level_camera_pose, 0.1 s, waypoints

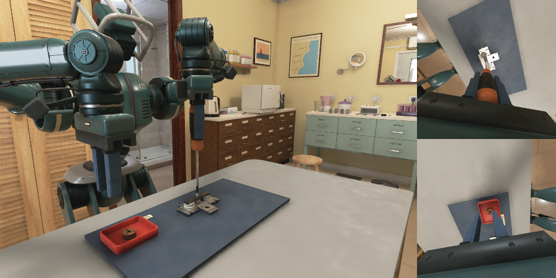R -167 155 388, 0 100 0, -75 0 67, 26. L -25 92 549, 1 100 -1, 23 -1 -97, 29. Base. Camera 279, 0 19 98, 100 0 0
R458539347500600500425500567026 L494523387501600499523499403029 B500500500

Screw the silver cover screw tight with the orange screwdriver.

R458539347500600500426500568026 L494523388501600499567499426000
